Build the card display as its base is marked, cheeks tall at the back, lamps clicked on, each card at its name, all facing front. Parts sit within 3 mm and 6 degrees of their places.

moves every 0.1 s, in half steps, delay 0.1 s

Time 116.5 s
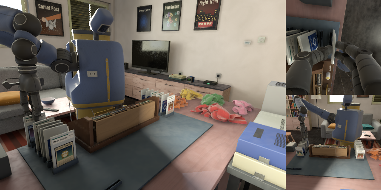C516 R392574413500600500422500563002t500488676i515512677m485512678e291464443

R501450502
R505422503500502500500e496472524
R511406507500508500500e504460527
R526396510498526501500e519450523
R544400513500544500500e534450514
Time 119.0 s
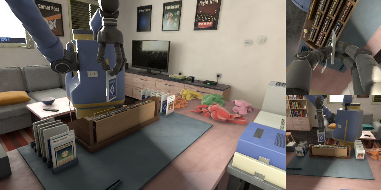C516 R472527435503600497590496457001t500488676i515512677m485512678e359426447

R545534515500548497500e543520473
R529562507500532497500e531534462
R514562504
R504546505499504498500
R499522506
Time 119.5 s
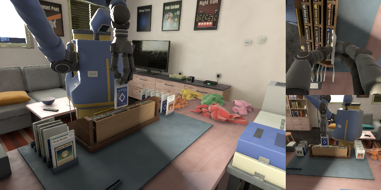C516 R479539437503600497576495435001t500488676i515512677m485512678e367432441

hold
R501498504500500500500
hold
R501498502
R501502502
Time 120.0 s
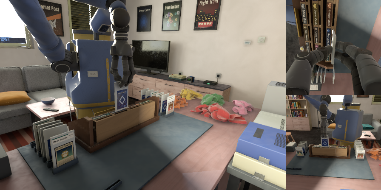C516 R479541437503600496576495435001t500488676i515512677m485512678e367432440

R500506503
R500510503
R500510503500502500500
R501508502
R501508502500500500500
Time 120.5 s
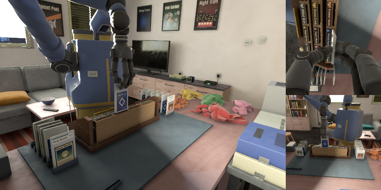C516 R479543437503600497576495435001t500488676i515512677m485512678e367434438

R501508502
R500510503
R500510503
R501510504
R503508503e503504497
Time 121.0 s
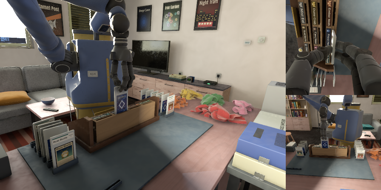C516 R479546437503600497576495435001t500488676i515512677m485512678e368436437

R503508503e503504497
R501508502e502506496
R500506503
hold
hold
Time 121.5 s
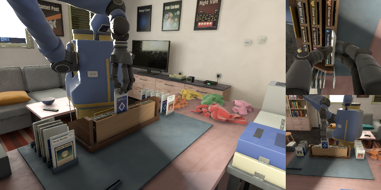C516 R479548437503600497576495435001t500488676i515512677m485512678e368436437

R503498503
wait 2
Rt500508497i500494498m500493498
Rt500499500i500499500m500499500
Rt500498500i500501500m500501500
Rt500497500i500503500m500503500
Rt500497500i500504500m500504500
Rt500494500i500506500m500507500
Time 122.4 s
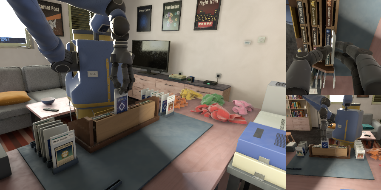C516 R479549437503600497576495435008t500484676i515515678m485514678e368436437

hold
hold
hold
Ri500501500
hold
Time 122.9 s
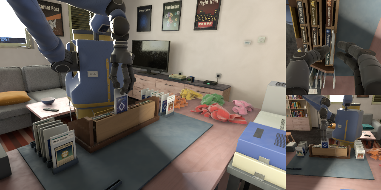C516 R479549437503600497576495435018t500479676i515519678m485520678e368436437

hold
hold
R500478503
R500456503t500503500i500497500m500497500
R496434501t500503499i500498499m500497499
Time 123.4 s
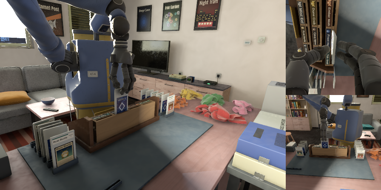C516 R479546437503600497576495435018t500479676i515520678m485520678e367435438

R487430497t500502500i500497500m500497500e479472528
R459448484499498498500t500504499i500497499m500496499e451480522
R429476473499496498500t500510497i500493498m500492498e421498507
R402502461497496497500t500502500i500499500m500498500e397518493
R389516456497496497500t500497501i500501501m500502501e386530492
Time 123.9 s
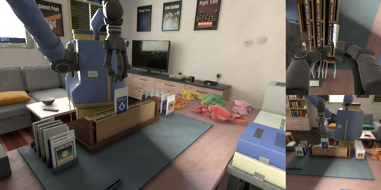C516 R468535432505600496577494436004t500487674i515514676m485513677e351432442

R385524454497494497500e380536495
R385524454497494497500i500502501e381540499
R385524454496496498500e382542503
R385524454496496498500e383548508
R385524454495494497500e384552512
